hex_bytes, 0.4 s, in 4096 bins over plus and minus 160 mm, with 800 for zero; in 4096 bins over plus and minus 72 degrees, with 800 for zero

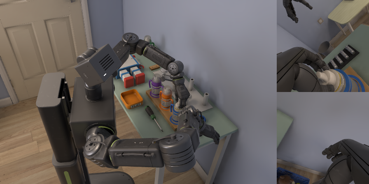R 300 943 728, 0 100 0, 100 0 9, 80, tips 13 -7 104, 18 86 105, 3 86 105, -11 86 102, -24 85 87. L 225 997 1005, 0 100 0, -40 0 92, 25, tips 13 -19 104, 20 -57 105, 5 -56 105, -9 -35 47, -18 -35 43. Base. Camera 1147, 0 67 74, 100 0 0

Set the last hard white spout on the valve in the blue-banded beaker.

8008008008008008000008008008008008008008008008008008008008008008007FE804818800800800DCE7EA8A082780C7C38148037B981E800800800800800800800800800
